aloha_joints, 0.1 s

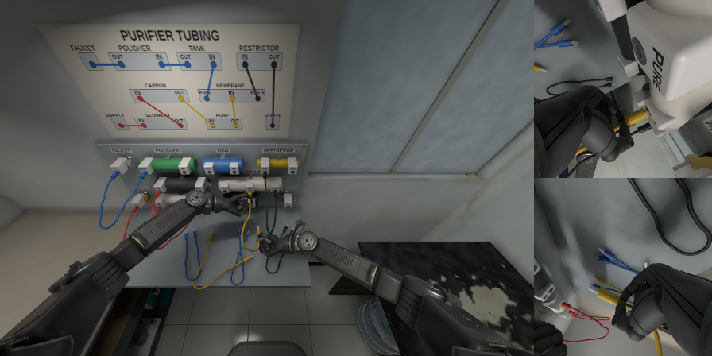R joints 29 29 -67 82 110 -27 109, 467 41 123, 31 93 20, -8 24 -97, 0, tips 15 31 90, 16 45 92, 5 38 53, -8 36 47, -18 35 43. L joints 39 34 -53 74 119 -46 107, 575 56 223, 31 -91 26, 4 29 96, 0, tips 15 -33 90, 16 -46 91, 6 -38 53, -9 -36 47, -18 -35 43. Torso joints 851. Base. Head 0 44. Camera 134 0 746, 72 0 -69, 0 -100 0
[0.679, 0.591, -0.929, 1.296, 2.076, -0.809, 1.859, 0.00, 0.015, -0.033, 0.090, 0.016, -0.046, 0.091, 0.006, -0.038, 0.053, -0.009, -0.036, 0.047, -0.018, -0.035, 0.043, 0.514, 0.510, -1.166, 1.429, 1.926, -0.470, 1.908, 0.00, 0.015, 0.031, 0.090, 0.016, 0.045, 0.092, 0.005, 0.038, 0.053, -0.008, 0.036, 0.047, -0.018, 0.035, 0.043, 0.851, 0.000, 0.000, 0.000, -0.001, 0.759]

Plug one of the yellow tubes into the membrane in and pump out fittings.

[0.697, 0.567, -0.925, 1.248, 2.077, -0.797, 1.886, 0.01, 0.020, -0.059, 0.067, 0.023, -0.019, 0.066, 0.006, -0.038, 0.053, -0.009, -0.035, 0.047, -0.018, -0.034, 0.044, 0.516, 0.502, -1.161, 1.414, 1.932, -0.479, 1.900, 0.00, 0.020, 0.059, 0.067, 0.023, 0.018, 0.066, 0.005, 0.037, 0.053, -0.009, 0.035, 0.047, -0.018, 0.035, 0.043, 0.851, 0.000, 0.000, 0.000, -0.003, 0.760]
